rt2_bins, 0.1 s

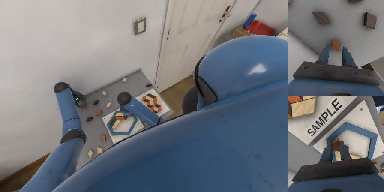R 357 -99 55, 0 0 -100, -84 54 0, 26. L 621 160 44, 0 0 -100, -63 78 0, 40. Base. Camera 83 -36 809, 38 -26 -89, -57 -82 0

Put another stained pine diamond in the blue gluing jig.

0 128 128 125 128 128 128 194 127 128 126 128 128 128 146 128 128 128
